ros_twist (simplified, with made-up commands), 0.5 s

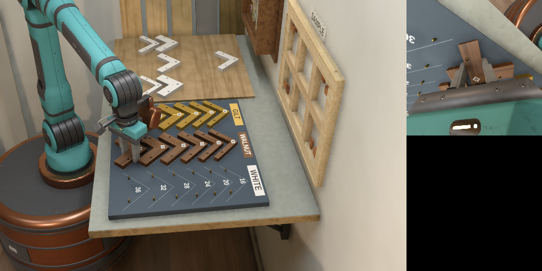R 292 -524 33, 0 0 -100, -62 78 0, 35. Camera 254 -1600 946, 18 76 -62, 97 -23 0

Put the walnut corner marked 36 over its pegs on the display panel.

twist: {linear: {x: 0.000, y: 0.001, z: 0.007}, angular: {x: 0.01, y: 0.00, z: 0.00}}
gripper: {position: 0.050}
